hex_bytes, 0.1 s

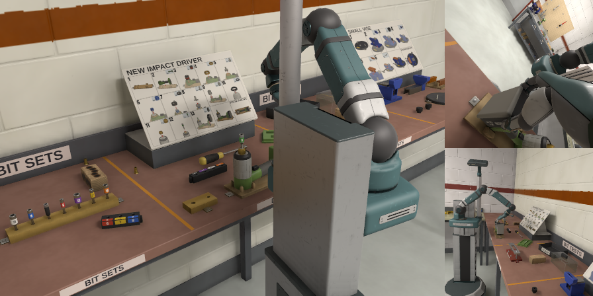R 198 541 1362, -20 97 -14, 59 1 -80, 68, tips 16 6 125, 22 89 126, 4 89 125. Base. Camera 690, -2 40 92, 100 4 0

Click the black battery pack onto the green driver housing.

80A80684E800800800716800800800800800800800800800800800800
